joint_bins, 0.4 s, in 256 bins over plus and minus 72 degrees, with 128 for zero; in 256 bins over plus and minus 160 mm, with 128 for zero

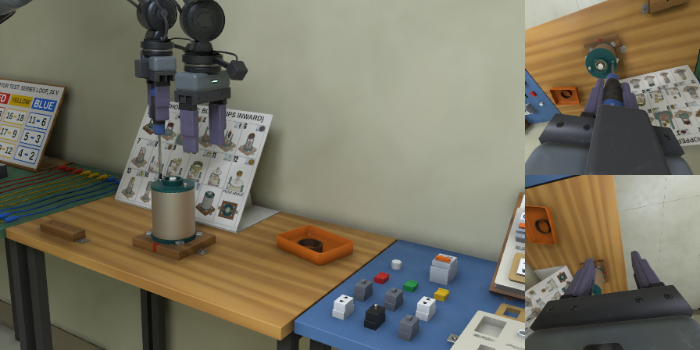R joints 122 56 -122 128 -76 10 47, 384 -276 288, 1 0 -100, -93 -37 -1, 62. L joints 116 8 -113 104 -65 21 2, 421 -4 295, -1 0 -100, 7 100 0, 30. Torso joints 496. Base. Camera -109 -1184 514, 54 80 -27, 83 -56 1

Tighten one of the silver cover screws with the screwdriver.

128 128 128 128 128 128 128 168 138 123 117 130 141 134 41 1 128 128 128 128
